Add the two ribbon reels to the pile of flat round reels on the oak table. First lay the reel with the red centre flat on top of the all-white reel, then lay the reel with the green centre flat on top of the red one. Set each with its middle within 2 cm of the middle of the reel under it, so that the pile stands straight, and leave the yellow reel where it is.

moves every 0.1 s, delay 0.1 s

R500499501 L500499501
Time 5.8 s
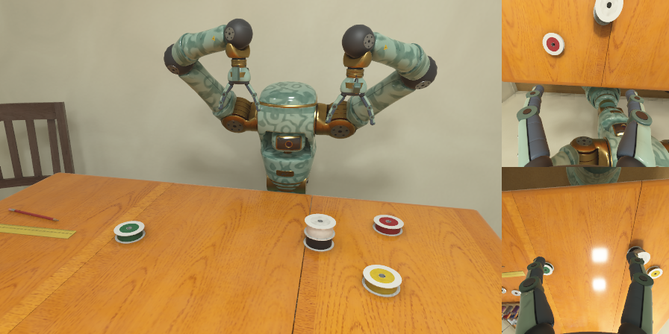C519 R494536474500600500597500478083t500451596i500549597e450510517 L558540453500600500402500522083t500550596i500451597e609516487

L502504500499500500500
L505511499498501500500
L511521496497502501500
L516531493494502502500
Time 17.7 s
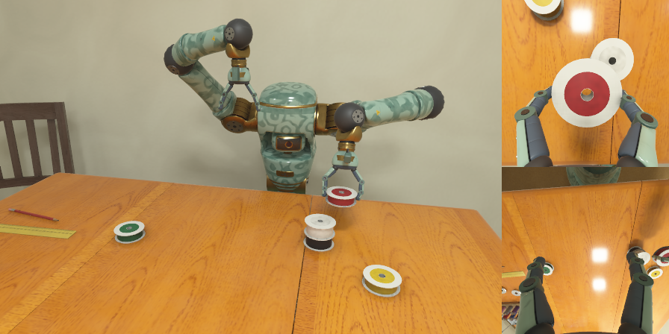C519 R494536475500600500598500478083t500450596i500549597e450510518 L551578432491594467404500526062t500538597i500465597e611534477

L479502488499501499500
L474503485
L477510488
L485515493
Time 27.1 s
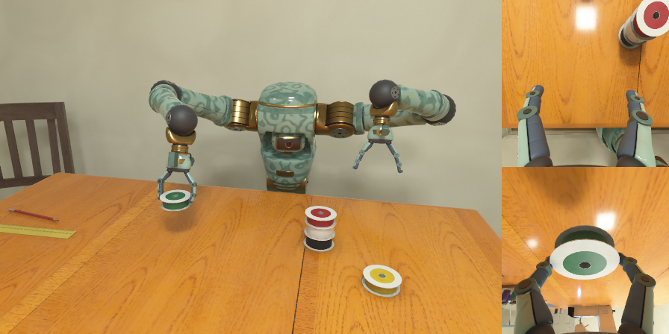C519 R462578431492594467597500478062t500463597i500536597e441534505 L575567447491594467404501527083t500550596i500450597e630542496

R556494497499488500500
R555493497500488500500
R555494497500488500500
R555494497500489500500e532496480
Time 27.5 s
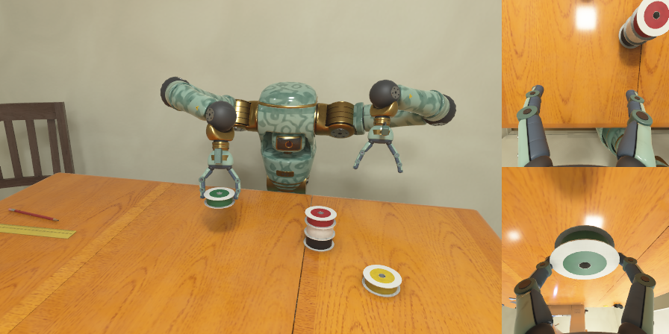C519 R487576429499594466600500495062t500463597i500536597e451531498 L576567447491594467404501527083t500550596i500450597e630542496

R555494497500490499500e535495481
R555494497500491499500
R553496497500492500500
R545498498500494500500
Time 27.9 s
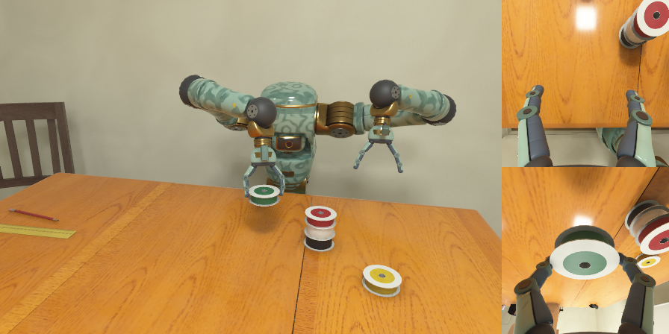C519 R514574427504594466599500511062t500463597i500536597e469529488 L576567447491594467404501527083t500550596i500450597e630542496

R535498498499496500500
R523498500
R513499501
hold
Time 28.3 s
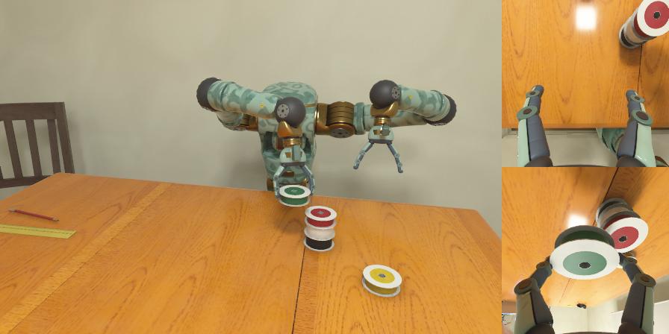C519 R525573426505594466599500514062t500463597i500536597e476530485 L576567447491594467404501527083t500550596i500450597e630542496

hold
R499499501
hold
R500499501
R506500501
R513501500e515501497
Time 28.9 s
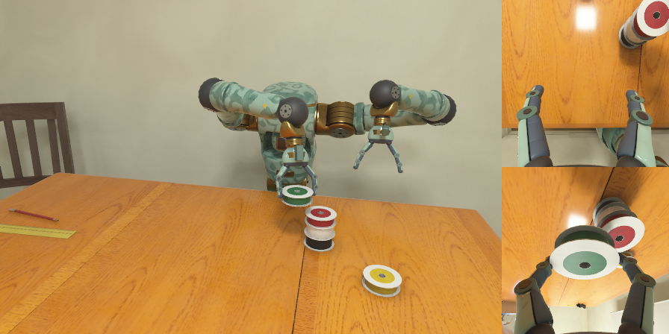C519 R526574426505594466599500514062t500463597i500536597e478530485 L576567447491594467404501527083t500550596i500450597e630542496

R522501500e523502496
R527503500501500500500e528506495
R523508500
R515512500500500500500
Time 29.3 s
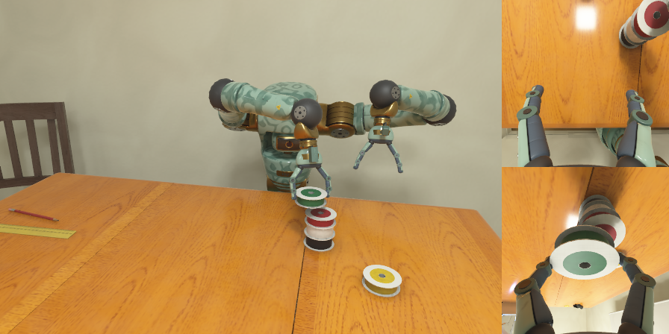C519 R535575425505594467599500514062t500463597i500536597e486531484 L576567447491594467404501527083t500550596i500450597e630542496

R506511501
R501509502
R499507501
R499505501
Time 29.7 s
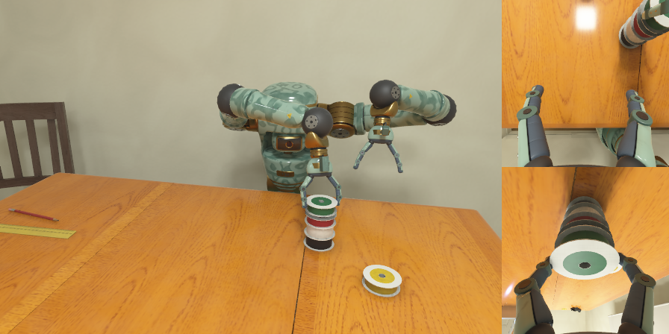C519 R539580425505594467599500514062t500463597i500536597e490534482 L576567447491594467404501527083t500550596i500450597e630542496

hold
R499500502
hold
hold
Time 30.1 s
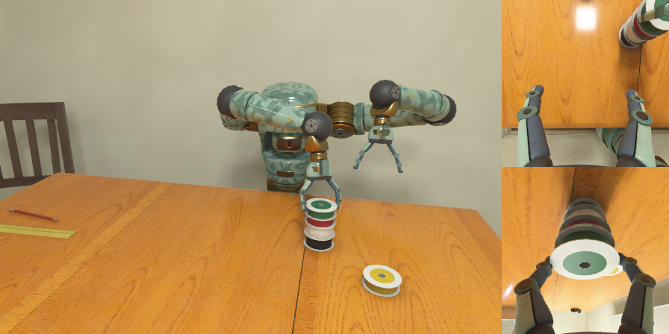C519 R539581425505594467599500514062t500463597i500536597e490534482 L576567447491594467404501527083t500550596i500450597e630542496

hold
hold
R498500501
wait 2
Rt500511500i500479498
hold
Rt500509500i500484499
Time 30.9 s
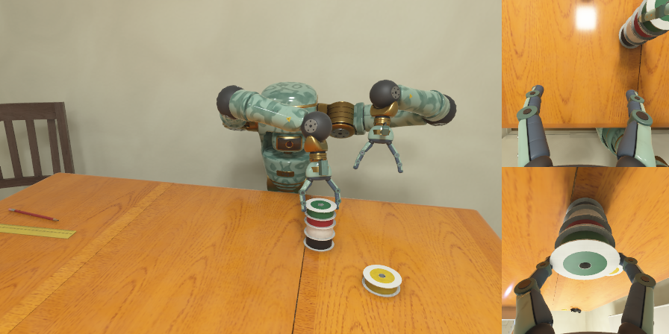C519 R538581425505594467599500514062t500463597i500536597e489534482 L576567447491594467404501527083t500550596i500450597e630542496

Rt500503500i500495500
Rt500500501i500502500
Rt500498500i500504500
Rt500496500i500505500
Rt500492500i500509500
hold
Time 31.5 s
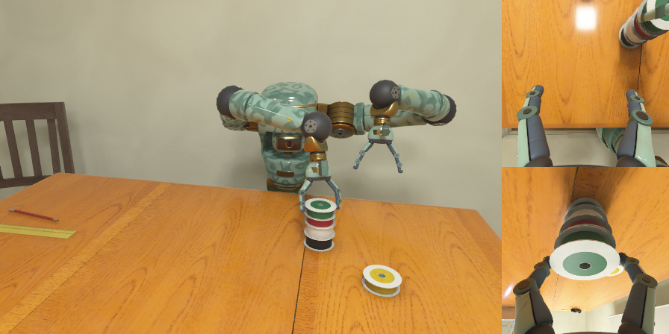C519 R538581425505594467599500514068t500460597i500539597e489535482 L576567447491594467404501527083t500550596i500450597e630542496

Rt500496500i500505500
hold
hold
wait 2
R499492502t500498500i500503500
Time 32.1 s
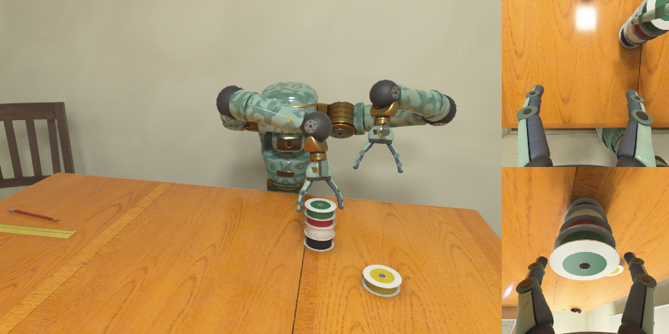C519 R538581425505594467599500514083t500453597i500546597e489535482 L576567447491594467404501527083t500550596i500450597e630542496

R499485503
R499476506t500498500
R498470511
R496467520e492478510
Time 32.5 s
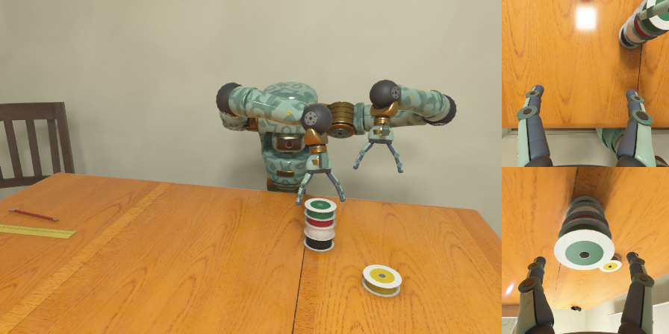C519 R538576426505594467599500514083t500451597i500550597e489532483 L576567447491594467404501527083t500550596i500450597e630542496

R495468528
R495473530
R495480528
R496487522
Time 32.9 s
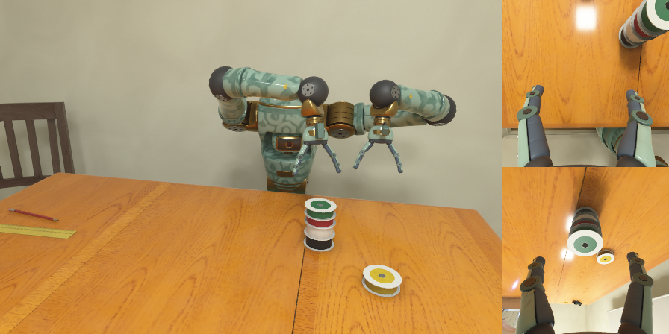C519 R537563436505594466599500514083t500450597i500550597e484522488 L576567447491594467404501527083t500550596i500450597e630542496

R497491515
R498495508
hold
hold
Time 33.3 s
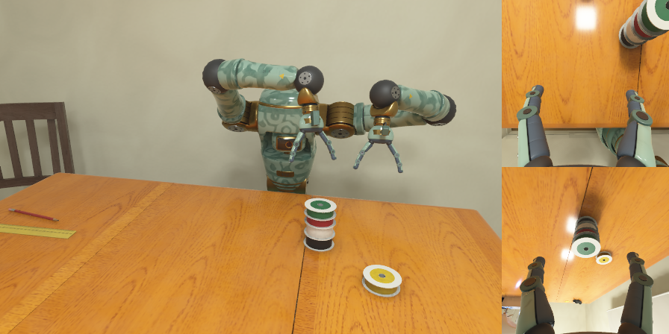C519 R536559442505594467599500514083t500450597i500550597e480519491 L576567447491594467404501527083t500550596i500450597e630542496

hold
hold
hold
hold
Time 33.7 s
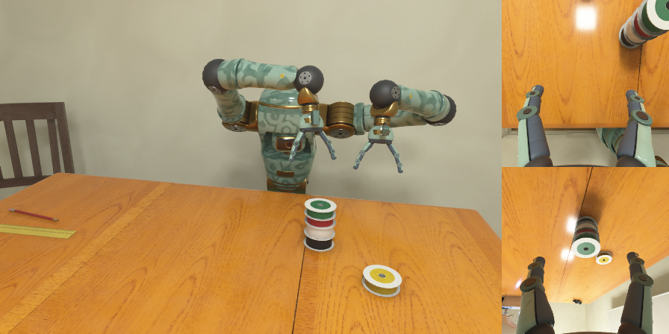C519 R536559442505594467599500514083t500450597i500550597e480519491 L576567447491594467404501527083t500550596i500450597e630542496

hold
hold
hold
hold
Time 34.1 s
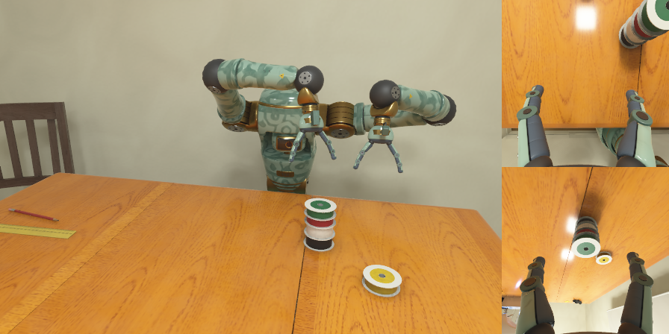C519 R536559442505594467599500514083t500450597i500550597e480519491 L576567447491594467404501527083t500550596i500450597e630542496

done
